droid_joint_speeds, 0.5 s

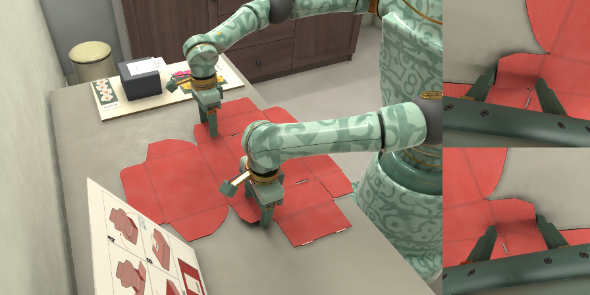R joints 105 15 -98 44 -107 95 -1, 698 -157 24, 0 14 -99, 0 -99 -14, 70. L joints 109 14 -110 42 -94 91 -1, 699 158 22, -1 -14 -99, 1 -99 14, 70. Torso joints 175. Base. Camera 965 678 703, -26 -71 -66, -93 36 -3

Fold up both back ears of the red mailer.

[-0.03, 0.05, 0.11, -0.01, 0.12, -0.02, -0.07, 0.37, -0.02, 0.09, 0.12, 0.04, 0.11, -0.05, -0.05, 0.37, 0.000, 0.000, 0.000, 0.000]
